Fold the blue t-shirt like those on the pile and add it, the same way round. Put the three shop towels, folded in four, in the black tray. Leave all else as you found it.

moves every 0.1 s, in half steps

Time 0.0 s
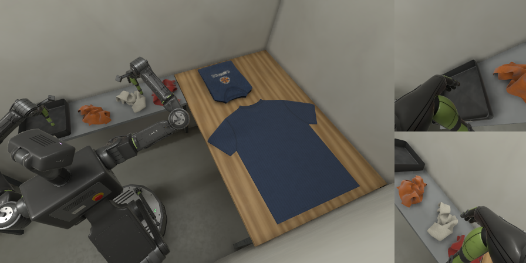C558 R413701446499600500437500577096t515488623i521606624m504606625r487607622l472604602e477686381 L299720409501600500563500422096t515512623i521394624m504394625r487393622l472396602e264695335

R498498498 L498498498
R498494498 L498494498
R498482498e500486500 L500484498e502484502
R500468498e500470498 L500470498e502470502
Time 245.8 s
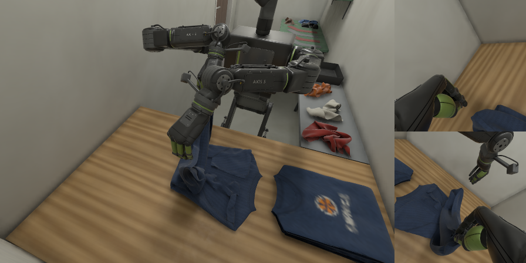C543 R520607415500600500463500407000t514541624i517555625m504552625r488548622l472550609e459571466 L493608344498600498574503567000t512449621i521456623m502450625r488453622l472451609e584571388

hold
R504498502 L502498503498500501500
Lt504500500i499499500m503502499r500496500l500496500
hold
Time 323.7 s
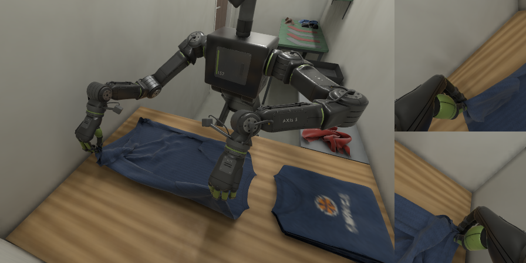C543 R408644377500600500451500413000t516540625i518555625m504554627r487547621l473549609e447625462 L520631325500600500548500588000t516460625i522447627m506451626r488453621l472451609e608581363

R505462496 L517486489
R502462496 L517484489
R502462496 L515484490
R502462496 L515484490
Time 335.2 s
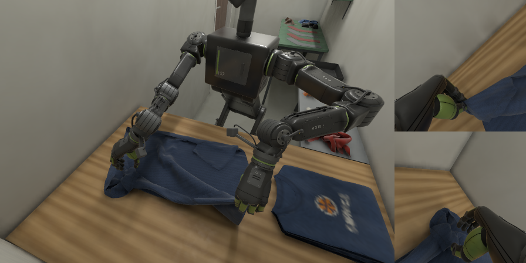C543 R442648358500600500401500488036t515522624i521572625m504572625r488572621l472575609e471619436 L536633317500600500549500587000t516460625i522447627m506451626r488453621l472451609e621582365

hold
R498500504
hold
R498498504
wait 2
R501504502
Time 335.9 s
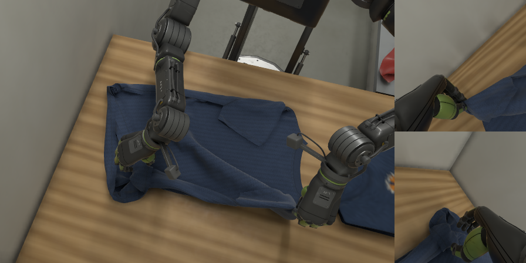C569 R462719311500600501403500478036t515522624i521572625m504572625r488572621l472575609e483689392 L560703279500600500540500592000t516460625i522447627m506451626r488453621l472451609e639653336

R502510499e500496500
R503520498e496494500
R503526498e492494503
R503530498497500499500e494498502
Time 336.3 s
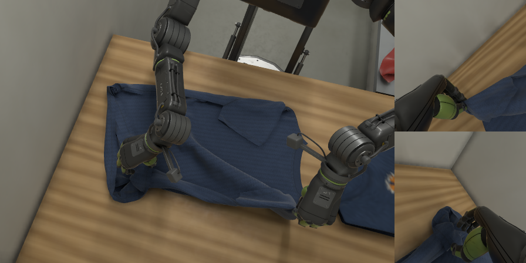C569 R463722310500600501403500478036t515522624i521572625m504572625r488572621l472575609e482689392 L560703279500600500540500592000t516460625i522447627m506451626r488453621l472451609e639653336

R502528499
R501528502
R502530503
R499530503
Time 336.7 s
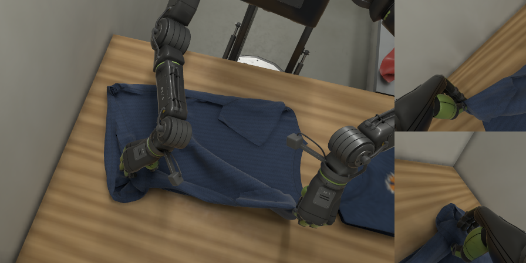C569 R464730309500600500403500478036t515522624i521572625m504572625r488572621l472575609e483690393 L560703279500600500540500592000t516460625i522447627m506451626r488453621l472451609e639652336

R499528503
R499522503
R499516503e499498498
hold
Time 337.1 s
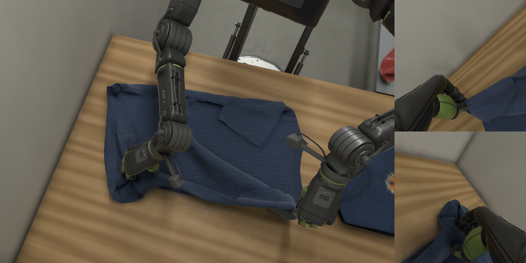C569 R464735309500600500403500478036t515522624i521572625m504572625r488572621l472575609e483692393 L560703279500600500540500592000t516460625i522447627m506451626r488453621l472451609e639653336

hold
hold
hold
Rt500504500i500496500m500495500r500495500l500495500
hold
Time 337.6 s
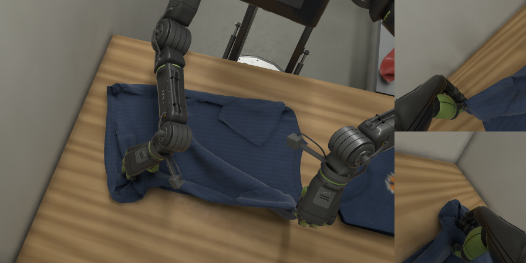C569 R464736309500600500403500478031t515524624i521570625m504569625r488570622l472572609e483691393 L560703279500600500540500592000t516460625i522447627m506451626r488453621l472451609e639653336

Rt500504500i500496500m500495500r500495500l500495500
Rt500503500i500495500m500495500r500495500l500495500
Rt500503500m500495500r500495500l500495500
Rt500503500i500495500m500495500r500495500l500495500
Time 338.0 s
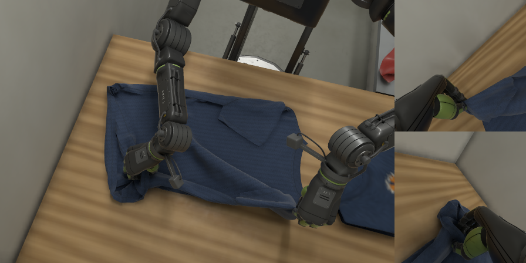C569 R463736309500600500403500478022t515527624i521565625m504563625r488563622l472566609e483691393 L560703279500600500540500592000t516460625i522447627m506451626r488453621l472451609e639653336

Rt500504500i500495500m500495500r500495500l500495500
Rt500504500i500495500m500495500r500495500l500495500
Rt500504500i500494500m500495500r500495500l501495500
Rt500504500i500494500m500495500r500495500l501495500
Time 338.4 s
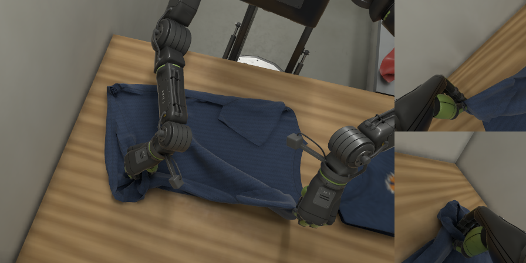C569 R463736309500600500403500478013t516531624i521559626m504557626r488557622l472559609e483691393 L560703279500600500540500592000t516460625i522447627m506451626r488453621l472451609e639653336

Rt500505500i500494500m500495500r500495500l500495500
Rt499505500i500493500m500494500r500495500l500495500
Rt499506500i500492499m500494500r500495500l500495500
Rt500507499i500491498m500493499r500495500l500495500
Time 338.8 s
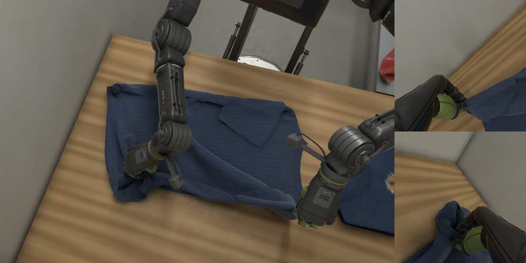C569 R463735309500600500403500478006t515532626i521554627m504552627r488551622l472553609e483691393 L560703279500600500540500592000t516460625i522447627m506451626r488453621l472451609e639653336

Rt500505499i500495499m500498499r500495500l500495500
Rt501519494i499488496m501494497
Rt503532487i498482492m501491495
Rt504541481i497478490m501488494
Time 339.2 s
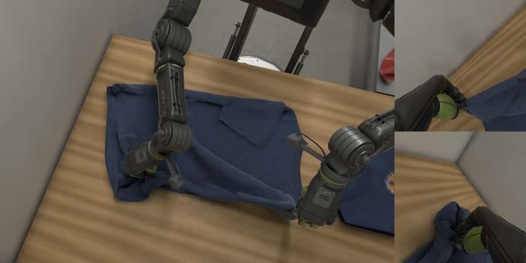C569 R463735309500600500403500478003t515533625i521551626m503551626r487547622l472549609e483691393 L560703279500600500540500592000t516460625i522447627m506451626r488453621l472451609e639653336

hold
Rt505539481
Rt505540480i497478489m504487493
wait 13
R498496504
R496490505
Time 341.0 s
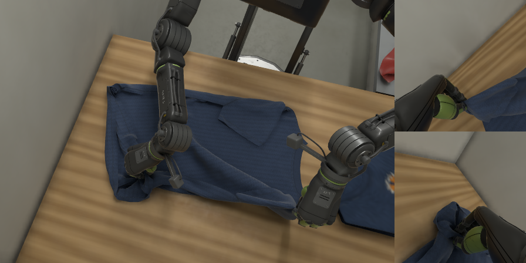C569 R463735309500600500403500478002t515534625i522552626m501551626r487547622l472548609e483691393 L560703279500600500540500592000t516460625i522447627m506451626r488453621l472451609e639653336

R494484506
R493478504
R492474505
R493474507
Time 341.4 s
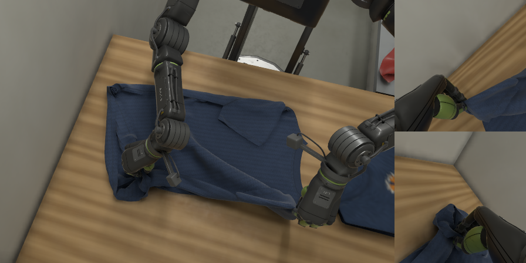C569 R462732310500600499403500478002t515535625i522552626m501551626r487547622l472548609e481691393 L560703279500600500540500592000t516460625i522447627m506451626r488453621l472451609e639653336

R493476507
R492476505
R493480504
R496486505
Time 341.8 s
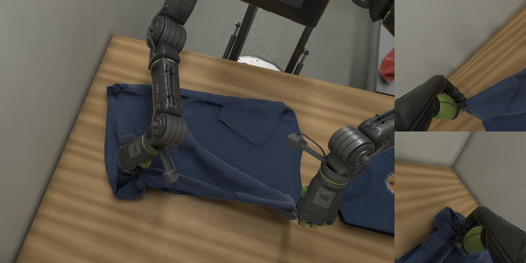C569 R461727310500600499403500478002t515535625i522552626m501551626r487547622l472548609e480689393 L560703279500600500540500592000t516460625i522447627m506451626r488453621l472451609e639653336

R498492504503502501500
hold
R499498503500500500500
hold
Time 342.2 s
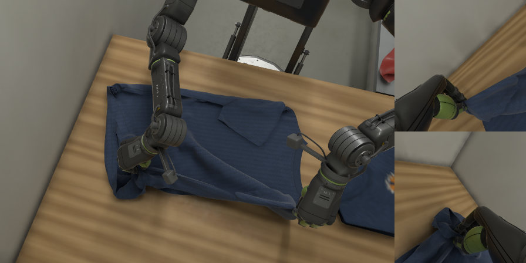C569 R460726311500600501402500479002t515535625i522552626m501551626r487547622l472548609e480689393 L560703279500600500540500592000t516460625i522447627m506451626r488453621l472451609e639653336

hold
hold
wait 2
R495500503500502500500 L495496503
R488502503500504500500 L491498504
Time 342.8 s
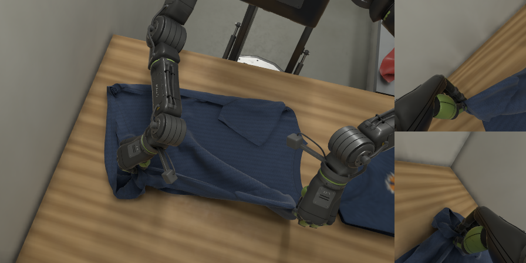C569 R460727311500600500402500479002t515535625i522552626m501551626r487547622l472548609e480689393 L560703279500600500540500592000t516460625i522447627m506451626r488453621l472451609e639653335

R479506501500508500500 L484500505
R475510502497512499500 L480500506
R475512502497512499500 L478500507
R474514505500512500500 L480500506
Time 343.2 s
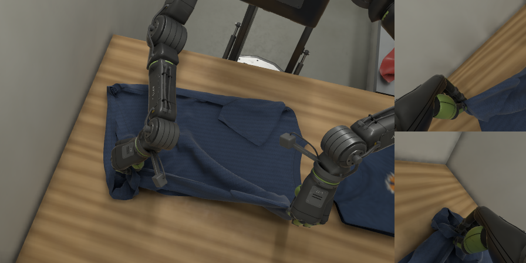C569 R456729310500600500401500485002t515535625i522552626m501551626r487547622l472548609e480687392 L556703279500600500540500592000t516460625i522447627m506451626r488453621l472451609e636653334

R476514504500512500500 L482500505
R479516504500512500500 L482502505
R479518504498512501500 L484502505
R480520506498512501500e510476486 L486502504
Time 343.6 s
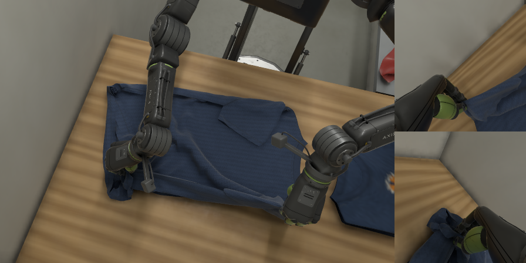C569 R450733310500600500400500495002t515535625i522551626m501551626r487547622l472548609e483684390 L552705280500600500540500592000t516460625i522447627m506451626r488453621l472451609e633653333

R484514505500510500500e511470488 L488502503
R488508508500506500500 L491502504
R494504506
R497502507500502500500
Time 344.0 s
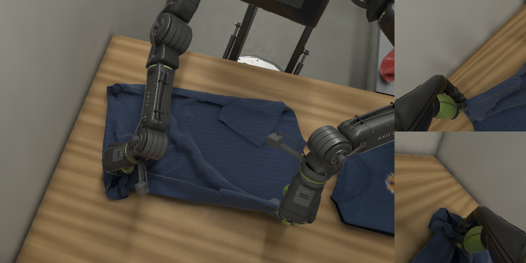C569 R448736311500600500400500500002t515535625i522551626m501551626r487547622l472548609e484680388 L550705280500600500540500592000t516460625i522447627m506451626r488453621l472451609e632653333

hold
hold
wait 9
Rt505538482i497479490m504488494r500500499l500501500
Rt503526489i498488495m503495496r500505500l499505500
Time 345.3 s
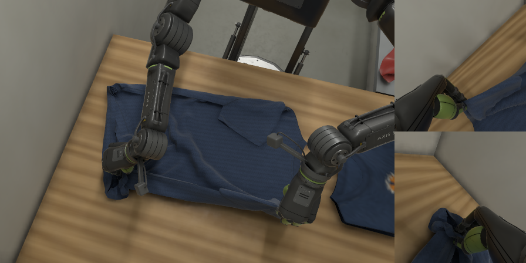C569 R448736311500600500400500501002t515535625i522551626m503552627r487547622l472549609e484680388 L550705280500600500540500592000t516460625i522447627m506451626r488453621l472451609e632653333

Rt501507497i499504499m501506498r500512500l499514501
Rt500495499i500511499m499511498r500515500l500516501
Rt500493500i500513500m500511499l501510500
Rt500493500i500511499m500508500r500507500l501506499
